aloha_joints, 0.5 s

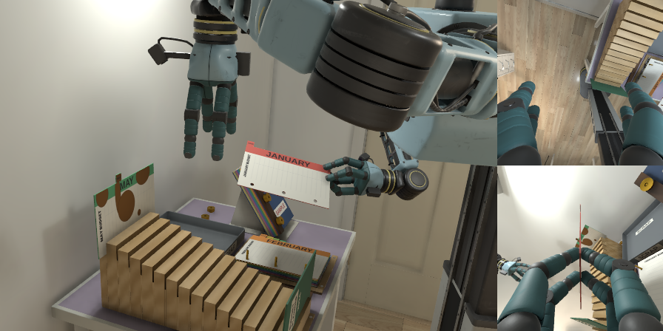R joints 8 70 -114 112 71 101 109, 203 -253 250, 96 25 12, 21 -39 -90, 0, tips 19 -5 130, 19 6 130, -19 6 130, -19 -5 130. L joints 98 58 -80 115 -79 103 -32, 415 217 461, 0 0 -100, 0 -100 0, 112, tips 19 66 131, 19 -66 131, -19 -66 131, -19 66 131. Torso joints 870. Base. Camera 301 895 663, 8 -94 -33, -99 -11 6
[1.711, 1.015, -1.397, 2.007, -1.376, 1.804, -0.550, 1.00, 0.019, 0.066, 0.131, 0.019, -0.066, 0.131, -0.019, -0.066, 0.131, -0.019, 0.066, 0.131, 0.140, 1.214, -1.984, 1.959, 1.235, 1.760, 1.902, 0.00, 0.019, -0.005, 0.130, 0.019, 0.006, 0.130, -0.019, 0.006, 0.130, -0.019, -0.005, 0.130, 0.870, 0.000, 0.000, 0.000]

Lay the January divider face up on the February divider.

[1.712, 1.014, -1.397, 2.005, -1.375, 1.805, -0.550, 1.00, 0.019, 0.066, 0.131, 0.019, -0.066, 0.131, -0.019, -0.066, 0.131, -0.019, 0.066, 0.131, -0.157, 0.892, -1.704, 1.614, 1.465, 1.828, 2.239, 0.00, 0.019, 0.015, 0.118, 0.019, -0.025, 0.108, -0.019, -0.026, 0.107, -0.019, 0.025, 0.108, 0.870, 0.000, 0.000, 0.000]
